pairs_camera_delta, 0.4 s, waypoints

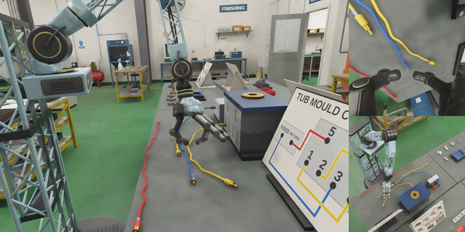R 68 105 823, 14 99 -3, 89 -14 -44, 26, tips 0 -26 158, 30 125 157, 0 24 160, -30 125 157. Camera 457, -5 -95 -30

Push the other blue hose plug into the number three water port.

position x=-19 y=+10 z=-30 rotation rx=-4.1 ry=-23.5 rz=+2.9 grip=+1 thumb thumb_x=+0 thumb_y=+0 thumb_z=+0 index index_x=+0 index_y=-1 index_z=+1 middle middle_x=+0 middle_y=+0 middle_z=+0 ring ring_x=+0 ring_y=+0 ring_z=+0
